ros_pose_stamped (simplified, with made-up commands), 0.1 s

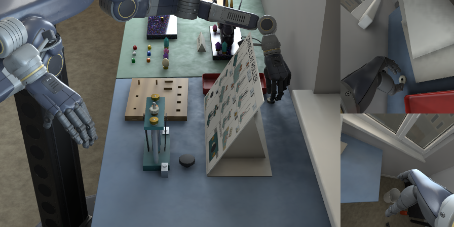R 362 -470 387, 0 0 -100, 100 0 0, 96, tips 15 -12 123, 21 106 124, 4 106 125, -13 107 122, -28 104 102. L 566 388 33, 0 0 -100, -65 76 0, 33, tips 14 -23 124, 24 -70 126, 7 -71 125, -10 -40 66, -21 -39 59. Base. Camera 1014 -1256 1100, -38 73 -56, 90 44 -3
right_pose: {position: {x: 0.3615, y: -0.4701, z: 0.3865}, orientation: {x: -0.707, y: -0.707, z: 0.000, w: 0.001}}
right_gripper: {position: 0.0960}
right_thumb: {thumb_x: 0.0149, thumb_y: -0.0120, thumb_z: 0.1231}
right_index: {index_x: 0.0211, index_y: 0.1056, index_z: 0.1242}
right_middle: {middle_x: 0.0039, middle_y: 0.1063, middle_z: 0.1253}
right_ring: {ring_x: -0.0125, ring_y: 0.1067, ring_z: 0.1216}
right_little: {little_x: -0.0281, little_y: 0.1044, little_z: 0.1022}
left_pose: {position: {x: 0.5660, y: 0.3880, z: 0.0335}, orientation: {x: 0.348, y: -0.937, z: -0.001, w: 0.000}}
left_gripper: {position: 0.0328}
left_thumb: {thumb_x: 0.0145, thumb_y: -0.0228, thumb_z: 0.1243}
left_index: {index_x: 0.0241, index_y: -0.0702, index_z: 0.1256}
left_middle: {middle_x: 0.0065, middle_y: -0.0710, middle_z: 0.1251}
left_ring: {ring_x: -0.0098, ring_y: -0.0403, ring_z: 0.0661}
left_little: {little_x: -0.0213, little_y: -0.0390, little_z: 0.0595}
base: {forward: 0.0000, left: 0.0000, turn_left: 0.000}

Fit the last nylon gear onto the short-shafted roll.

right_pose: {position: {x: 0.3616, y: -0.4701, z: 0.3866}, orientation: {x: -0.707, y: -0.707, z: 0.000, w: 0.002}}
left_pose: {position: {x: 0.5646, y: 0.3894, z: 0.0226}, orientation: {x: 0.349, y: -0.937, z: -0.001, w: 0.000}}
left_gripper: {position: 0.0310}
left_thumb: {thumb_x: 0.0150, thumb_y: -0.0247, thumb_z: 0.1243}
left_index: {index_x: 0.0241, index_y: -0.0678, index_z: 0.1256}
left_middle: {middle_x: 0.0065, middle_y: -0.0690, middle_z: 0.1251}
left_ring: {ring_x: -0.0099, ring_y: -0.0403, ring_z: 0.0661}
left_little: {little_x: -0.0210, little_y: -0.0390, little_z: 0.0595}
base: {forward: 0.0000, left: -0.0001, turn_left: 0.000}
